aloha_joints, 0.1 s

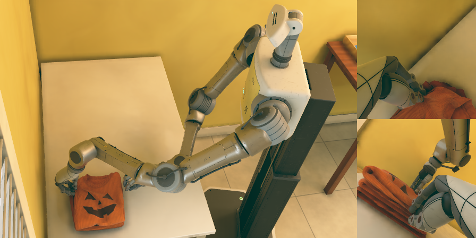R joints 30 0 -83 68 -52 -63 103, 542 201 837, 59 17 -79, 76 21 62, 4, tips 17 40 134, 25 60 136, 6 61 135, -11 61 132. L joints 49 25 -45 58 35 -71 43, 762 243 853, -30 0 -95, -94 -16 29, 0, tips 18 -46 135, 27 -55 136, 6 -55 135, -11 -52 132. Torso joints 842. Base. Camera 473 1230 2365, -6 -69 -72, -99 -5 12
[0.849, 0.432, -0.779, 1.010, 0.611, -1.233, 0.747, 0.00, 0.018, -0.046, 0.135, 0.027, -0.055, 0.136, 0.006, -0.055, 0.135, -0.011, -0.052, 0.132, 0.530, -0.003, -1.444, 1.181, -0.906, -1.094, 1.803, 0.04, 0.017, 0.040, 0.134, 0.025, 0.060, 0.136, 0.006, 0.061, 0.135, -0.011, 0.061, 0.132, 0.842, 0.000, 0.000, 0.000]

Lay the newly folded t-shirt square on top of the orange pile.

[0.847, 0.442, -0.773, 1.034, 0.613, -1.251, 0.749, 0.00, 0.023, -0.084, 0.114, 0.018, -0.031, 0.124, 0.006, -0.044, 0.129, -0.011, -0.052, 0.132, 0.530, -0.003, -1.444, 1.181, -0.906, -1.094, 1.802, 0.05, 0.017, 0.040, 0.134, 0.025, 0.061, 0.135, 0.007, 0.061, 0.135, -0.011, 0.062, 0.131, 0.842, 0.000, 0.000, 0.000]
